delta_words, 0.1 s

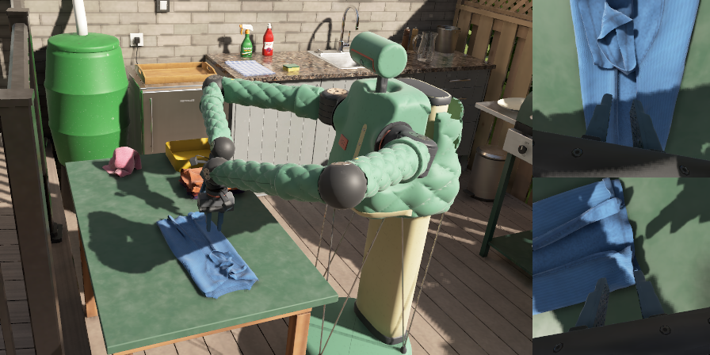R -169 974 1787, -31 94 -14, -41 0 91, 33. L -110 947 1555, -4 100 4, -96 -3 -27, 25. Base. Camera 1856, 3 44 90, 100 -7 0

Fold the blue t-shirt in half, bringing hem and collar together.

R right 0 L left 30 up 2 away 9 tipaway 2 cw 9 tipright 1 open 1
